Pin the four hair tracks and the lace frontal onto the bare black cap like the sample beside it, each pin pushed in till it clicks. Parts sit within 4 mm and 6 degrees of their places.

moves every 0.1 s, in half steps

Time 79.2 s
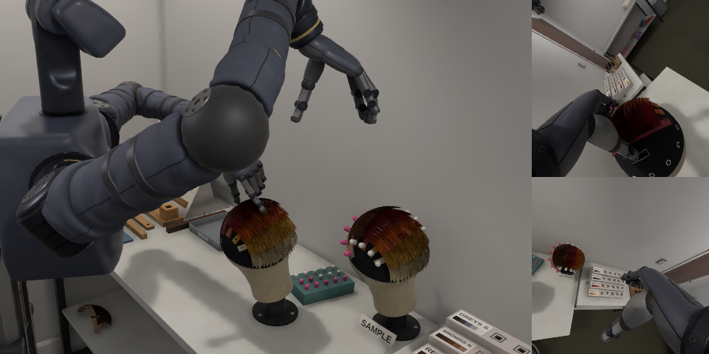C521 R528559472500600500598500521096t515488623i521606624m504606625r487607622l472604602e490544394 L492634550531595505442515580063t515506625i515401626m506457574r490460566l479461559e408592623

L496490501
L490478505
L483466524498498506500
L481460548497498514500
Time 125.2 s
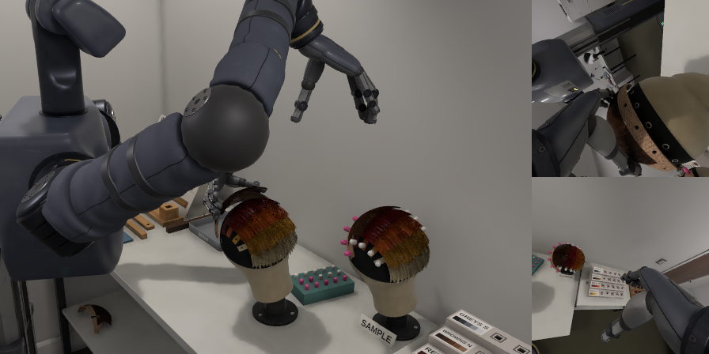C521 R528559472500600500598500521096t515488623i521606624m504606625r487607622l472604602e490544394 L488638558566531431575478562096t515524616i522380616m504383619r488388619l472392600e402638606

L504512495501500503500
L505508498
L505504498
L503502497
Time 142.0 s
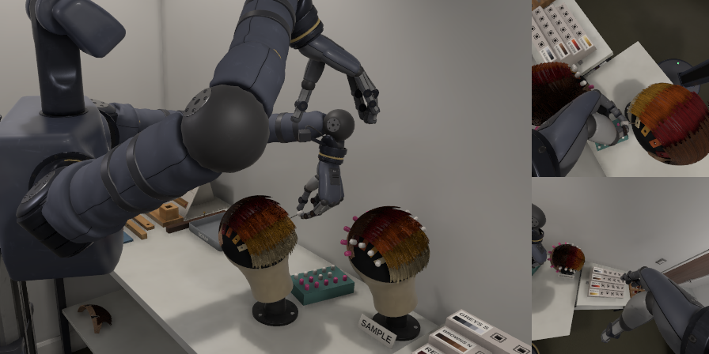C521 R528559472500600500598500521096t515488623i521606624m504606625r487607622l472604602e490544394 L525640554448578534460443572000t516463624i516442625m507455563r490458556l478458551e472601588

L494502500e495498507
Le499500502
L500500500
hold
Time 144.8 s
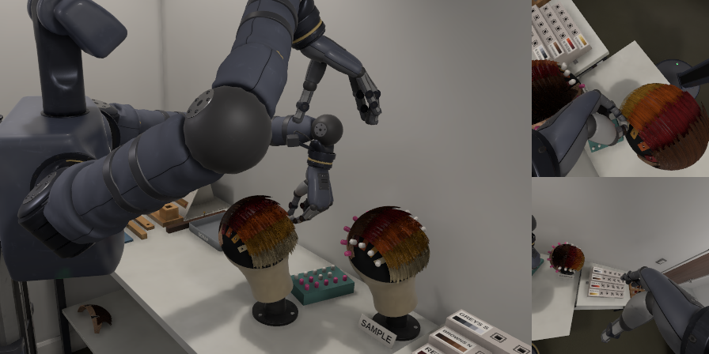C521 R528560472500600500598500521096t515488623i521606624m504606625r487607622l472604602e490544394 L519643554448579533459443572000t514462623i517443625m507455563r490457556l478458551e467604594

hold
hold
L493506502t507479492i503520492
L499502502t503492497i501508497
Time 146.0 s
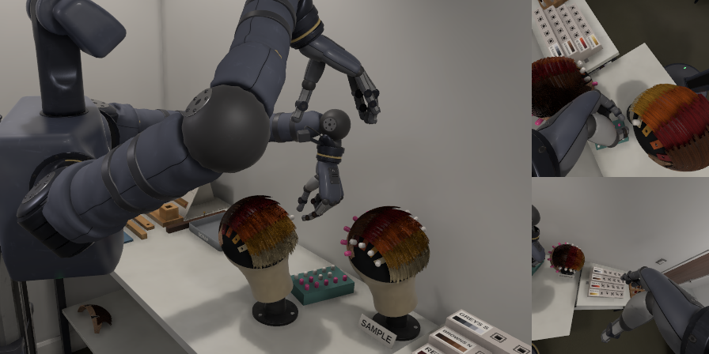C521 R528559472500600500598500521096t515488623i521606624m504606625r487607622l472604602e490544394 L526641556449582526451447569004t515466624i517439625m507456565r490458557l478458552e469603592

L527526550489470483500t500502500m500500505r500502507l501501503
L525536554489470483500m500499504l500500502e465516532
L524546557489470483500m500500502r500500504l500500502e463520531
L524550557490470481500m500500502r500500502e462524529
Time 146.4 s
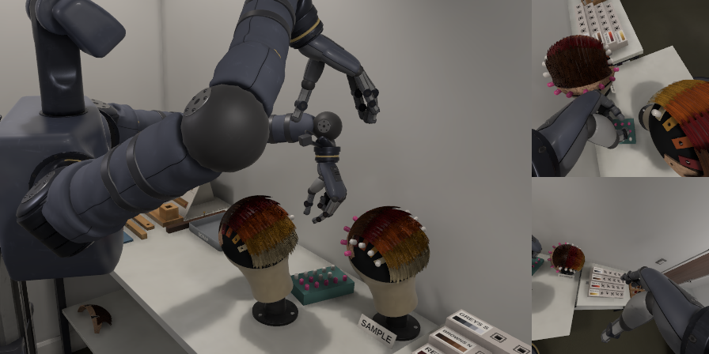C521 R528559472500600500598500521096t515488623i521606624m504606625r487607622l472604602e490544394 L532649567455589508431460560006t515468624i516438625m507456571r490460564l478460556e463606598

L521554559492470482500m500500502r500500502
L521558561492470482500l501500502
L521564561489470483500m499500502
L521566559489470483500
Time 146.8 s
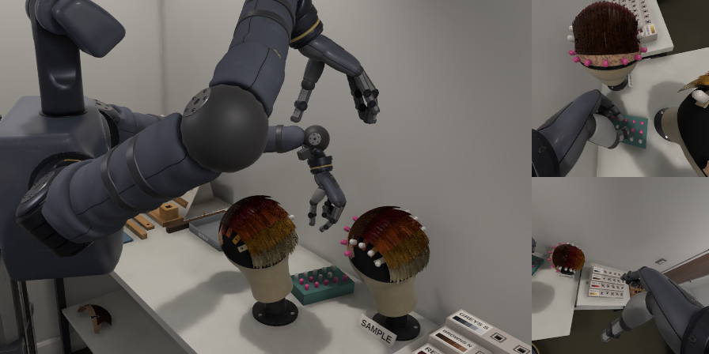C521 R528559472500600500598500521096t515488623i521606624m504606625r487607622l472604602e490544394 L538662579467594492415474545006t515468624i516438625m506456573r490460566l479460559e455613602

L520570556490470481500l500501501
L519576554490470481500
L517580548490470481500
L516582544492470482500
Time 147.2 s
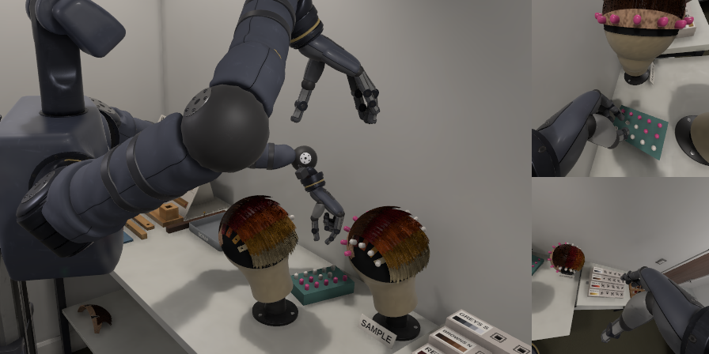C521 R528559472500600500598500521096t515488623i521606624m504606625r487607622l472604602e490544394 L542678590483596478404488526006t515468624i516438625m506456574r490460566l478461560e450621602

L513576534493472485500
L509566522494478487500
L505548510495484490500
L501530503496490494500e494512498
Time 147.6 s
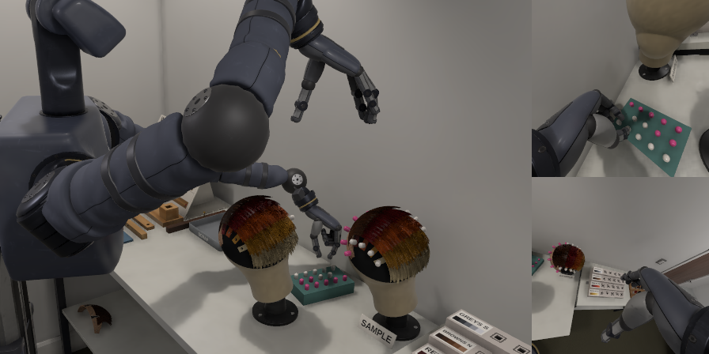C521 R528559472500600500598500521096t515488623i521606624m504606625r487607622l472604602e490544394 L545692595496596472400498509006t515468624i516438625m506456574r490460566l478461560e447628599

L500512500
L500502500501498498500
hold
L500500500
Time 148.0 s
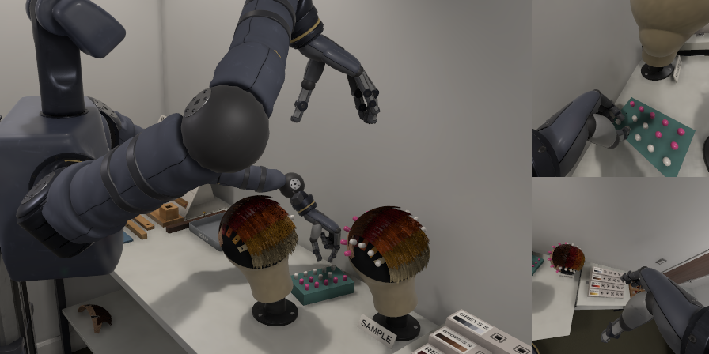C521 R528559472500600500598500521096t515488623i521606624m504606625r487607622l472604602e490544394 L545694595498596471400500507006t515468624i516438625m506456574r490460566l478461560e447629600

hold
hold
hold
hold
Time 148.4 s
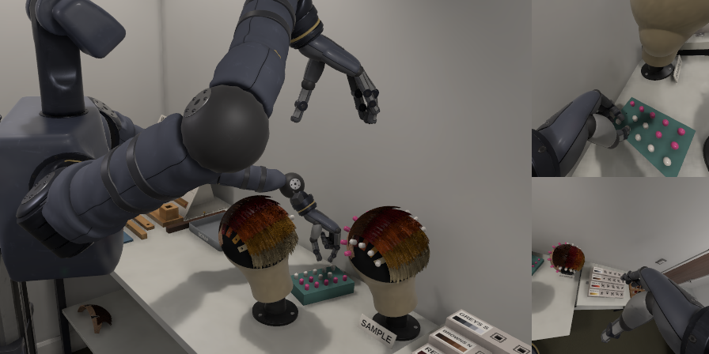C521 R528559472500600500598500521096t515488623i521606624m504606625r487607622l472604602e490544394 L545694595498596471400500507006t515468624i516438625m506456574r490460566l478461560e447629600

hold
hold
L500510500
L500520500
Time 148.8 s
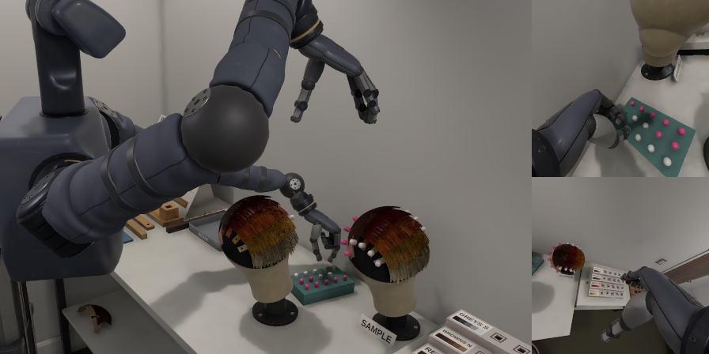C521 R528559472500600500598500521096t515488623i521606624m504606625r487607622l472604602e490544394 L545694596498596471400500507006t515468624i516438625m506456574r490460566l478461560e447629599

L501528498
L501528498
L499526497
L500518500
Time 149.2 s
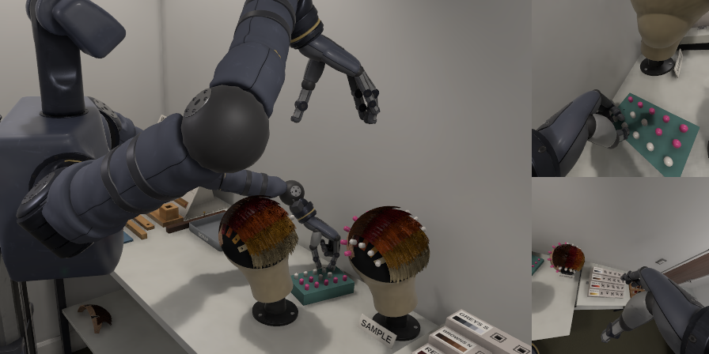C521 R528559472500600500598500521096t515488623i521606624m504606625r487607622l472604602e490544394 L545699595498596471400500507006t515468624i516438625m506456574r490460566l478461560e449631597

L500510500
L500502500500500500500
hold
Lt501497500i500503500
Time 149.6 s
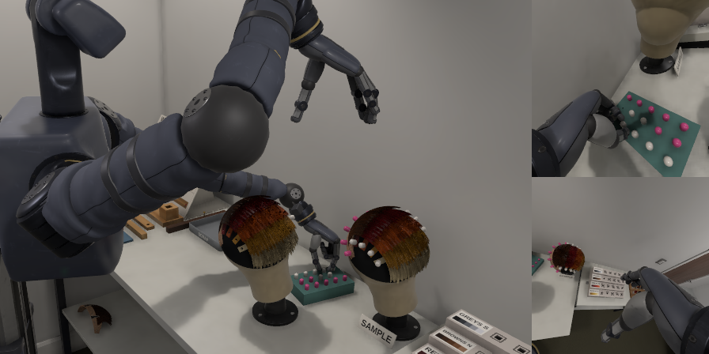C521 R528559472500600500598500521096t515488623i521606624m504606625r487607622l472604602e490544394 L545701595498596471400500507006t515468624i516438625m506456574r490460566l478461560e449632596

hold
Lt500497500i500504500
Lt500497500i500504500
Lt500499500i500501500
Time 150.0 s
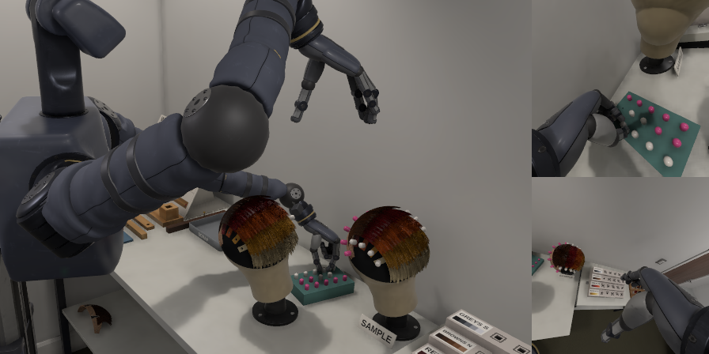C521 R528559472500600500598500521096t515488623i521606624m504606625r487607622l472604602e490544394 L545701595498596471400500507002t515466624i516441625m506456574r490460566l478461560e449632596

Lt501494498i501506498m500501499r500500498l501500499
Lt501488496i502511496m501500497r500500497l501500497
Lt501487495i502512495r500500497
L500498500t501487496i502513495m500500497r500500497l501500497
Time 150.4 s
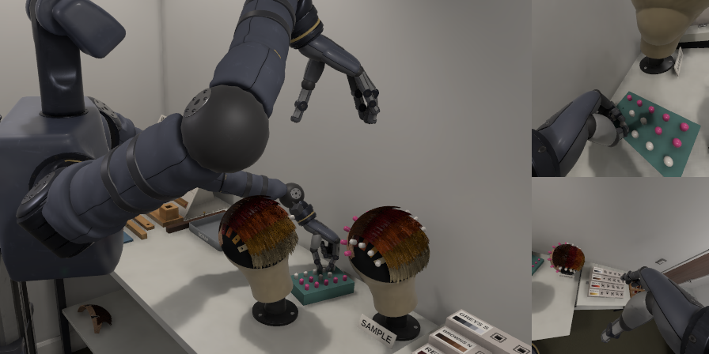C521 R528559472500600500598500521096t515488623i521606624m504606625r487607622l472604602e490544394 L545701595498596471400500507000t515464624i516443625m507456572r490460564l479461557e449632596

L500486500m500500497r500500497
L500474500m500500497r500500497l501499498
L500460500m500500497r500500497l500500498
L499448497
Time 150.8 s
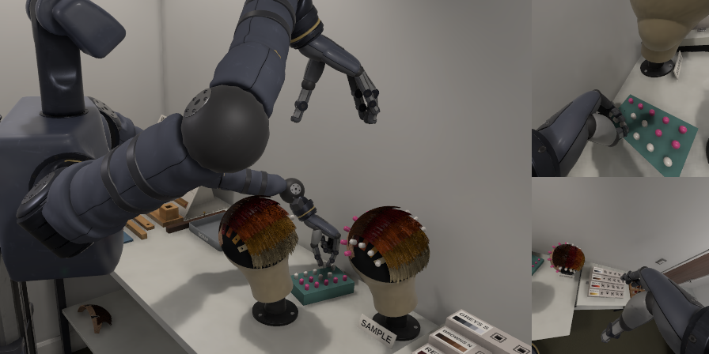C521 R528559472500600500598500521096t515488623i521606624m504606625r487607622l472604602e490544394 L546696595498596471400500507000t515464624i516443625m507456568r490460560l479460554e448630598

L499432496504504501500m500500497r500499497l500500498
L500420487509508503500
L499408474513510505500
L497402461515510505500m500500497r500499499l500499499e499450527
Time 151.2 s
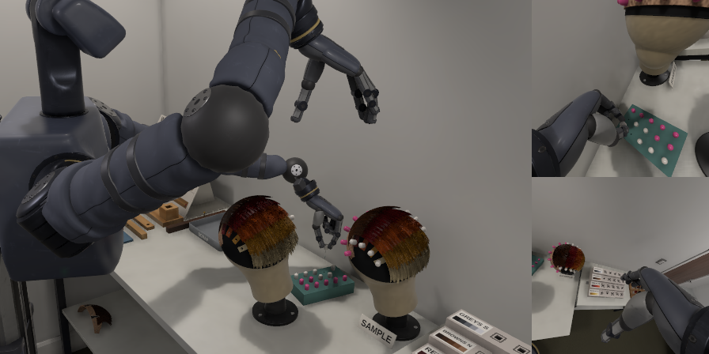C521 R528559472500600500598500521096t515488623i521606624m504606625r487607622l472604602e490544394 L545680593495597477401498512000t515464624i516443625m507456565r490459558l479460552e445623604

L496404447517512506500
L493408438519514507500
L488416428521516507500t502487496m500499499r499499499l500499499
L486422421521516507500
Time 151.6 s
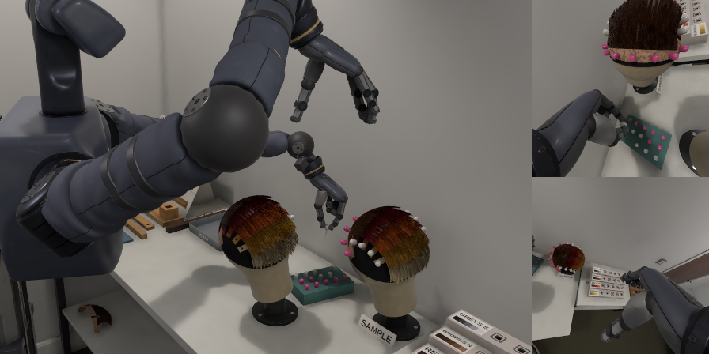C521 R528559472500600500598500521096t515488623i521606624m504606625r487607622l472604602e490544394 L543660580489599492403491520000t515464624i516443625m507455563r490459557l478459552e447614607

L482430415521516507500
L479436410523516508500
L474442408525518507500
L469450404525518507500e548468473
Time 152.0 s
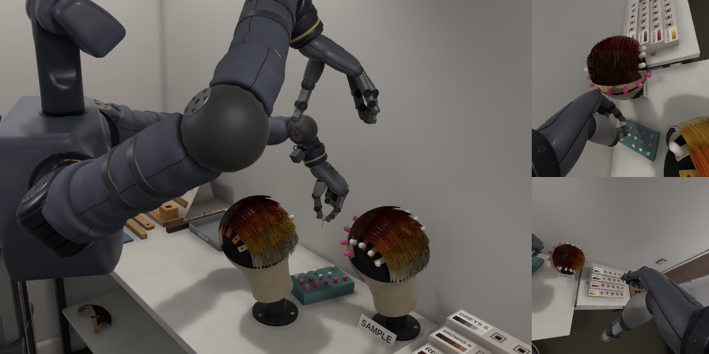C521 R528559472500600500598500521096t515488623i521606624m504606625r487607622l472604602e490544394 L539647565485599508406483528000t515464624i516443625m507455562r490458556l478459551e455608604

L465458402526520509500e553466466
L459464400528520510500
L454472403528520510500
L450478403528522510500
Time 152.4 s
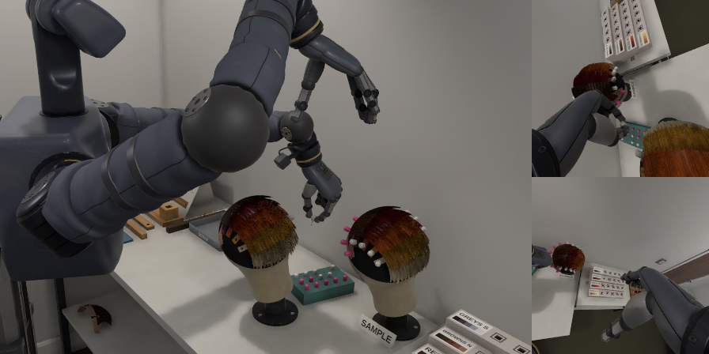C521 R528559472500600500598500521096t515488623i521606624m504606625r487607622l472604602e490544394 L529638542482593533413469538000t515464624i516443625m507455562r490458556l478459551e466602595

L446486408529522508500
L442494413531522509500e551476435
L437502420531520509500e546458438
L437508426529520508500e543436435
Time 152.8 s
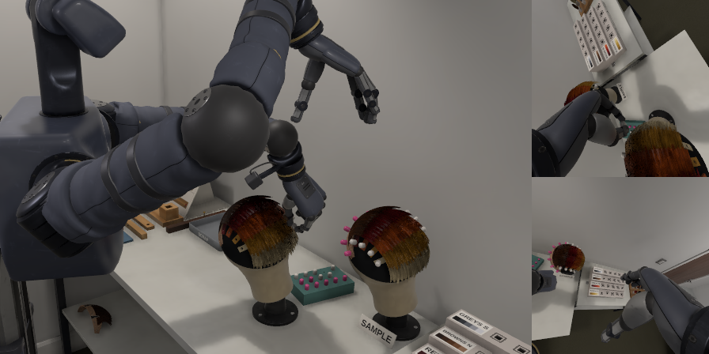C521 R528559472500600500598500521096t515488623i521606624m504606625r487607622l472604602e490544394 L518636526484583554420457543000t515464624i516443625m507455562r490458556l478459551e477595582

Re500498500 L434516436528522510500e537430433
L433522444530522511500e533436427
L432526452529520508500e528446423
L433528461529520508500e522454421
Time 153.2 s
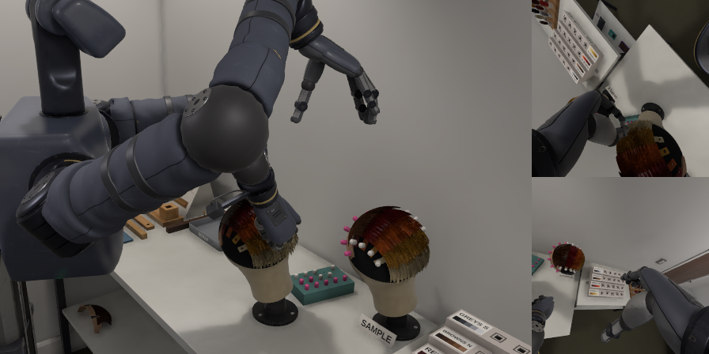C521 R528560472500600500598500521096t515488623i521606624m504606625r487607622l472604602e490544394 L504639514489567573431442543000t515464624i516443625m507455562r490458556l478459551e484582566

L435534473528520510500e518488426
L436538483528522510500e515520435
L442540501529522508500e511540451
L452542517529520508500e510556467
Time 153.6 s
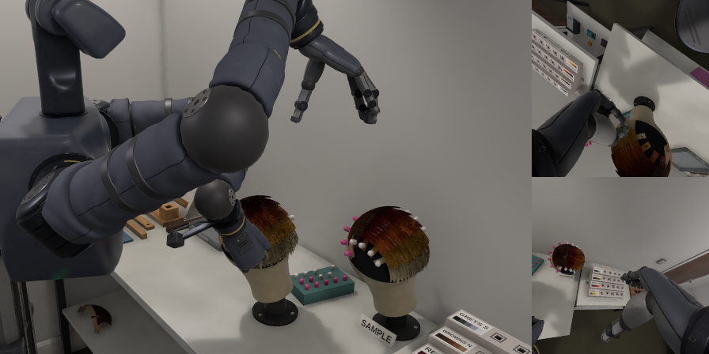C521 R528559472500600500598500521096t515488623i521606624m504606625r487607622l472604602e490544394 L489647510500547588442428538000t515464624i516443625m507455562r490458556l478459551e488583552

L466538530527518508500e501560490
L479530539523516506500
L494520540516510504500
L502510530509506503500e499488508
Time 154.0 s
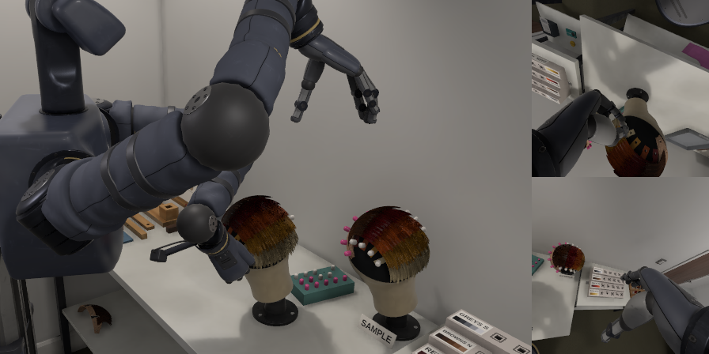C521 R528559472500600500598500521096t515488623i521606624m504606625r487607622l472604602e490544394 L485653518509531595449420531000t515464624i516443625m507455562r490458556l478459551e488591552

L503502516e501480504
Le500490500
L500500500500500500500
hold
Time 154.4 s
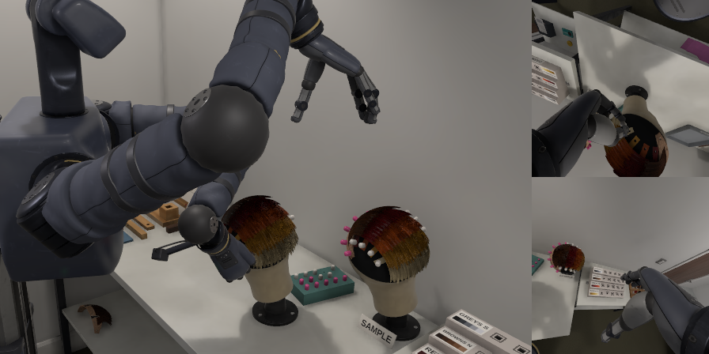C521 R528559472500600500598500521096t515488623i521606624m504606625r487607622l472604602e490544394 L485653520510529595451418530000t515464624i516443625m507455562r490458556l478459551e488589552

hold
hold
hold
hold
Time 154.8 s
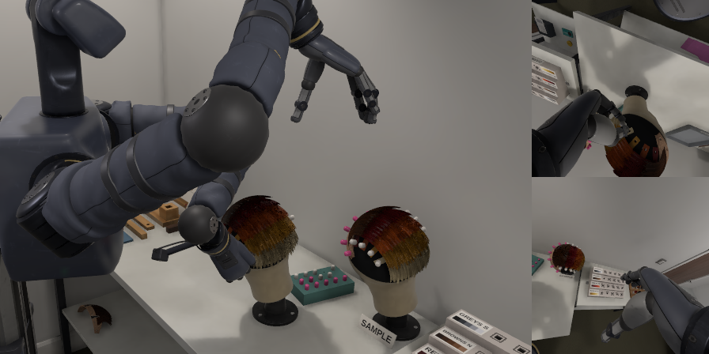C521 R528559472500600500598500521096t515488623i521606624m504606625r487607622l472604602e490544394 L485653520510529595451418530000t515464624i516443625m507455562r490458556l478459551e488589552

hold
hold
L499500502
L501500504
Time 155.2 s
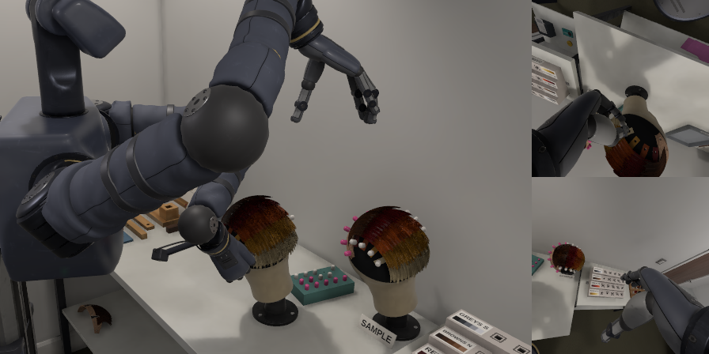C521 R528559472500600500598500521096t515488623i521606624m504606625r487607622l472604602e490544394 L485653520510529595451418530000t515464624i516443625m507455562r490458556l478459551e488589552

L504502508e499484502
L503502510e500476500
L503500510e499478502
L503502510e499478502
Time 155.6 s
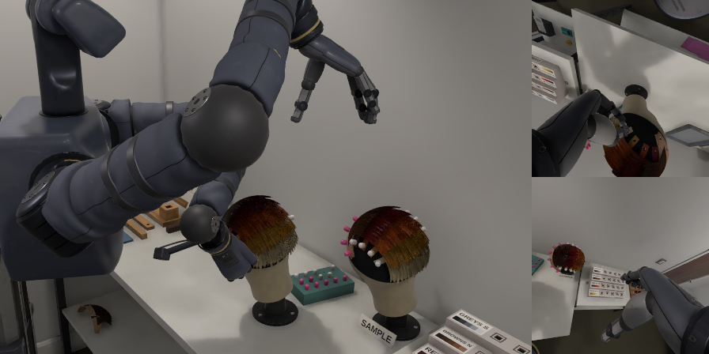C521 R528559472500600500598500521096t515488623i521606624m504606625r487607622l472604602e490544394 L486654521510529595451418530000t515464624i516443625m507455562r490458556l478459551e488585553

L503500510e499476502
L503500510e499476497
L501502509e499480502
L501500504
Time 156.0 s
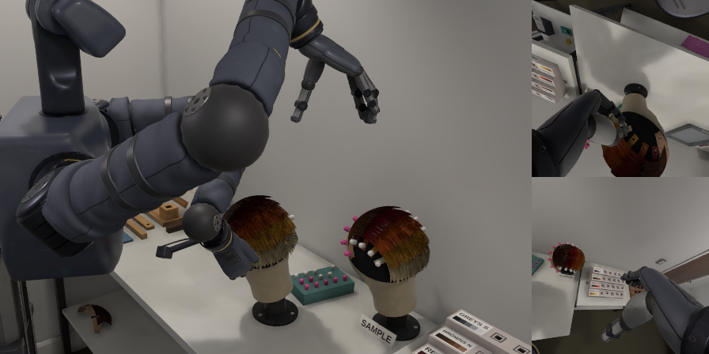C521 R528559472500600500598500521096t515488623i521606624m504606625r487607622l472604602e490544394 L487654523510529595451418530000t515464624i516443625m507455562r490458556l478459551e487581552

L501500503
hold
hold
hold
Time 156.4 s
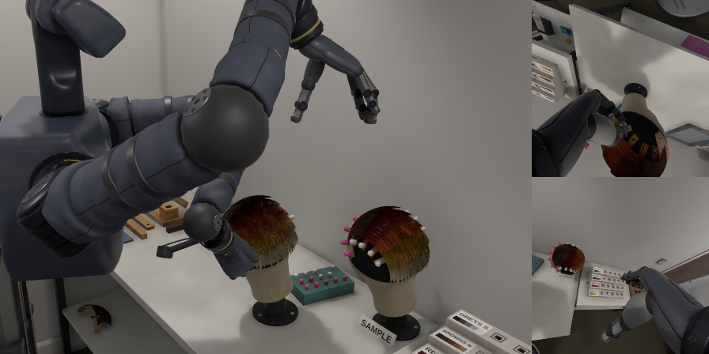C521 R528559472500600500598500521096t515488623i521606624m504606625r487607622l472604602e490544394 L487654524510529595451418530000t515464624i516443625m507455562r490458556l478459551e487580553

L502500507t502484494i502515494m500500501r500499500
L503500514t504476490i504523490
L504500518t504474489i505524489
L505500521i505525488
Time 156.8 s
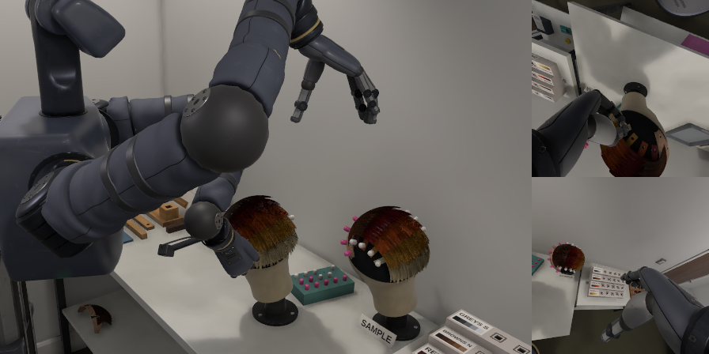C521 R528559472500600500598500521096t515488623i521606624m504606625r487607622l472604602e490544394 L487654526510529595451418530000t516463624i516443625m507455563r490457556l478459551e487580555

L507502522t503475489
L506502524
L508502526
L508502526
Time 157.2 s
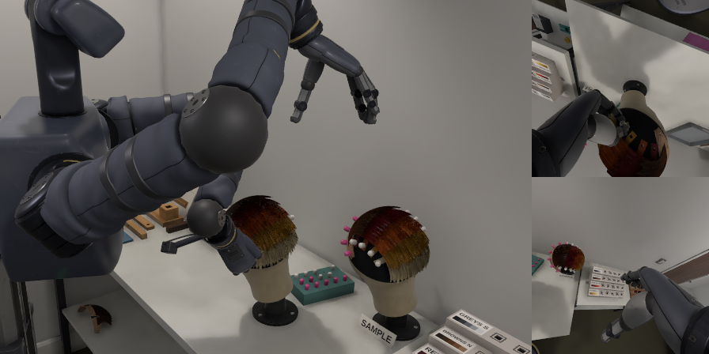C521 R527559471500600500598500521096t515488623i521606624m504606625r487607622l472604602e490544394 L488654528510530595451418531000t516463623i516443625m507455563r490457556l478459551e486579558

L505502521
hold
hold
hold
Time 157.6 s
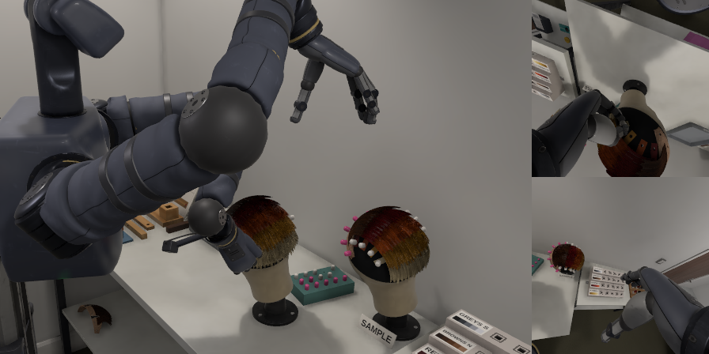C521 R527559471500600500598500521096t515488623i521606624m504606625r487607622l472604602e490544394 L489654529510530595451419531000t516462623i516442625m507455563r490457556l478459551e486579559

hold
hold
hold
hold
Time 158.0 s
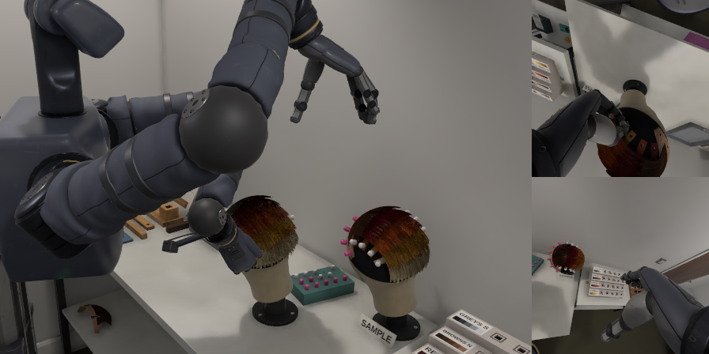C521 R527559471500600500598500521096t515488623i521606624m504606625r487607622l472604602e490544394 L489654529510530595451419531000t516462623i516442625m507455563r490457556l478459551e486579559

hold
hold
L502502507t500487495i502514495
L500502500t500501500i500501500
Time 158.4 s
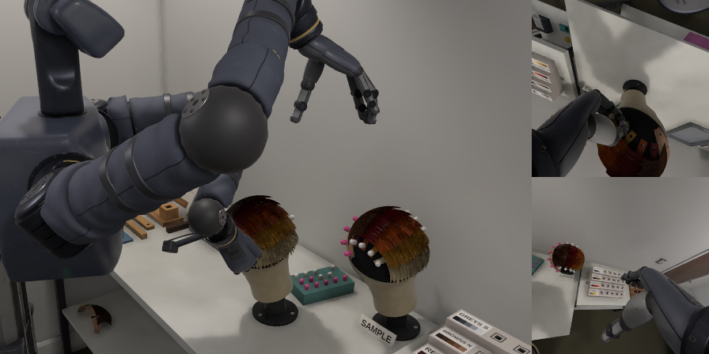C521 R527559471500600500598500521096t515488623i521606624m504606625r487607622l472604602e490544394 L488654529510530595451419531000t516463623i516442625m507455563r490457556l478459551e486579559

L500502500t500501500i500499500
L499500497t501502500i500497500
L496498488t500501500
L492496474498500499500
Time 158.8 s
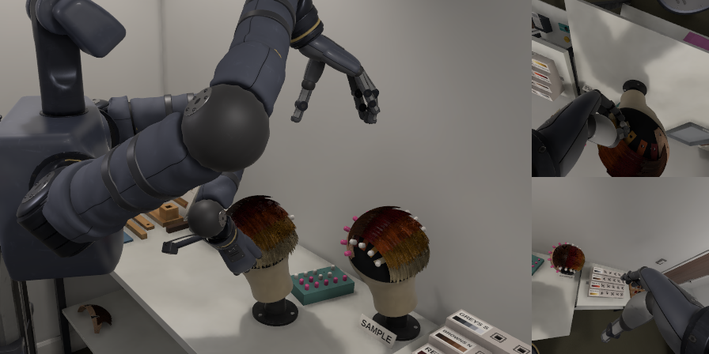C521 R528559472500600500598500521096t515488623i521606624m504606625r487607622l472604602e490544394 L488654528510529595451418530004t516466624i516440625m507455563r490457556l478459551e486580557

L491490454492502499500
L496480441485504501500t499502500m500500502r500502504l501502503
L516464449476508502500m500503505r500501504l501502505
L542452466468512501500i499499500m500502508r500503505l500501504
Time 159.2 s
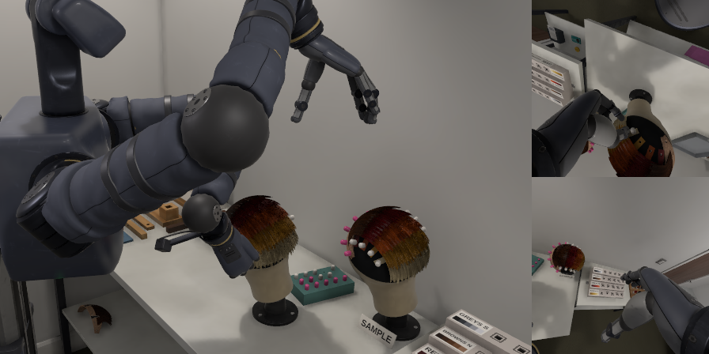C521 R528559472500600500598500521096t515488623i521606624m504606625r487607622l472604602e490544394 L489650517513540591452422541005t516467624i516439625m507456565r490459559l479460554e487578554

L563450495463512502500r500501506l500500502
L577454523461512501500l500500502e462470605
L584462549461512501500m499500502
L585470565464512500500t500501501m499500502l501500502
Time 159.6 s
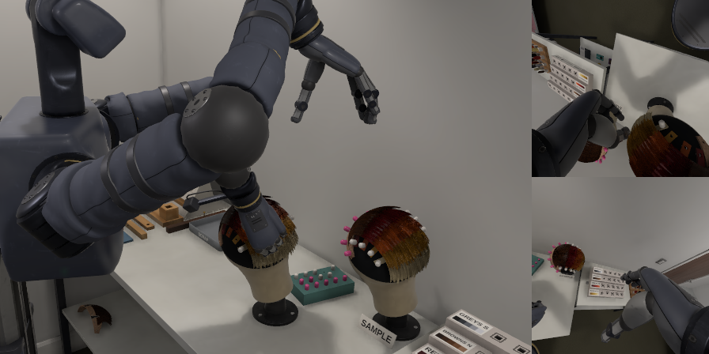C521 R528559472500600500598500521096t515488623i521606624m504606625r487607622l472604602e490544394 L504642520520563575458436565005t515468624i515438625m507457572r490460565l478461557e479573575

L581482576466512500500m500500502r500500501
L577494583466512500500m500499502l500500502
L569506591468512499500l500500502e430532588
L564516595470512500500e434532572
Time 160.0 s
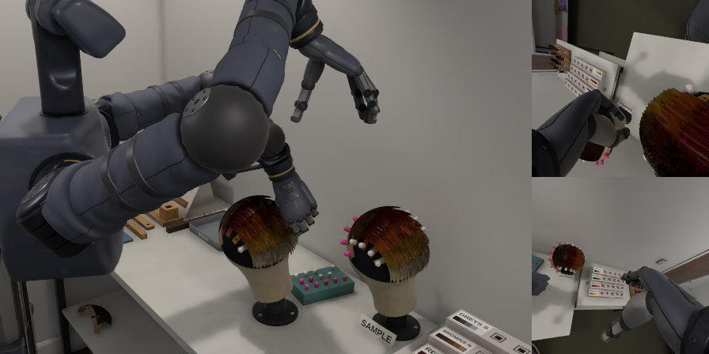C521 R528559472500600500598500521096t515488623i521606624m504606625r487607622l472604602e490544394 L521640536525580555465454582007t515469625i515438625m506456574r490460566l478461559e465578598

L557526597472510501500e439534559
L550536597475508499500
L545544595477510500500
L538554590477510500500
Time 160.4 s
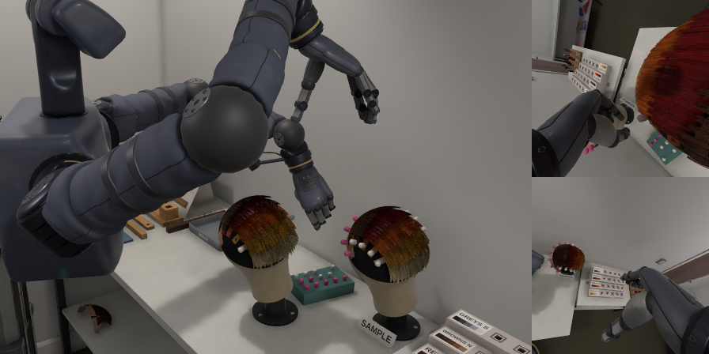C521 R528559472500600500598500521096t515488623i521606624m504606625r487607622l472604602e490544394 L533648556527589536471471591007t515469625i515438625m506456574r490460566l478461560e454586608

L532564588479508499500
L527572584481508500500
L522580576481508500500
L516588567483506500500
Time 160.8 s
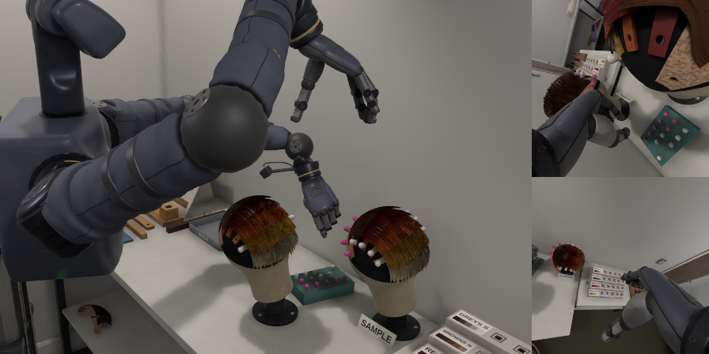C521 R528559472500600500598500521096t515488623i521606624m504606625r487607622l472604602e490544394 L539661572528593522476484596007t515469625i515438625m506456574r490460566l478461560e450599610

L511596557485506499500e506558483
L508598548485506499500e513558475
L506594532488504498500e517558470
L501584520492504499500e518552468
